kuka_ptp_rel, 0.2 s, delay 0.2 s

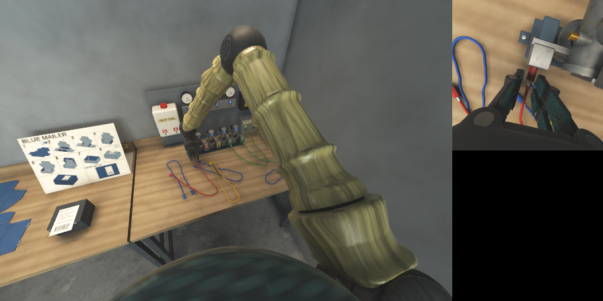R joints 117 -1 20 86 -40 -30 42, 840 -33 59, 13 -1 -99, 3 -100 1, 25. Torso joints 757. Base. Head -17 44. Camera 129 -24 759, 69 -21 -69, -29 -96 0

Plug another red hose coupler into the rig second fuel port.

PTP_REL {A1 1.58, A2 -0.18, A3 -0.12, A4 1.24, A5 0.18, A6 0.20, A7 0.34}
GRIP(53.6)
